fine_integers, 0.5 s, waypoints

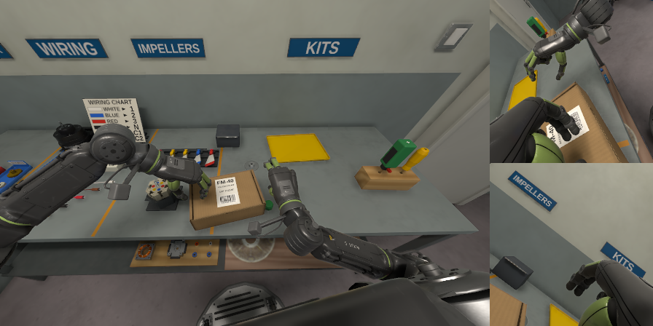R 419 -167 147, 74 -5 -68, 67 -4 74, 60, tips 15 9 124, 23 84 125, 6 84 125, -10 40 66, -21 39 60. L 381 73 173, 0 0 -100, -4 100 0, 32, tips 15 -24 124, 24 -70 125, 6 -70 126, -9 -40 66, -21 -39 59. Base. Head -12 46. Camera 100 -17 569, 68 -14 -72, -21 -98 0
41889,-16723,14746,17726,16667,7246,5979,1476,921,12409,2350,8394,12515,631,8407,12520,-980,4044,6616,-2114,3877,5980,38107,7323,17264,-643,31403,60,3152,1508,-2363,12415,2352,-7029,12532,645,-7002,12552,-950,-3996,6567,-2134,-3929,5939,0,0,0,-2081,8032

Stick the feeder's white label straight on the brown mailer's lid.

done
